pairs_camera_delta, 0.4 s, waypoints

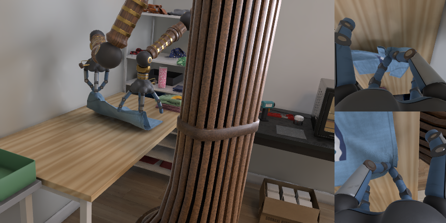R -147 -6 1600, -9 94 32, 16 33 -93, 0, tips 0 -12 177, 115 0 177, 0 6 174, -116 0 177. L -398 -125 1635, -9 94 32, -97 -2 -23, 0, tips 0 11 177, 116 0 177, 0 -7 174, -128 0 172. Base. Camera 1427, 9 -94 -32

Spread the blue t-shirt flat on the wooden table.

R: position x=-1 y=-28 z=-20 rotation rx=+0.0 ry=+0.1 rz=-0.1 thumb thumb_x=+0 thumb_y=+20 thumb_z=-13 index index_x=+1 index_y=+0 index_z=+0 middle middle_x=+0 middle_y=-24 middle_z=-17 ring ring_x=+0 ring_y=+0 ring_z=+0 | L: position x=+1 y=-41 z=-21 rotation rx=+0.1 ry=+0.0 rz=+0.3 thumb thumb_x=+0 thumb_y=-19 thumb_z=-13 index index_x=+0 index_y=+0 index_z=+0 middle middle_x=+0 middle_y=+24 middle_z=-17 ring ring_x=-1 ring_y=+0 ring_z=-1 | base forward=+0 left=+0 turn_left=+0.0
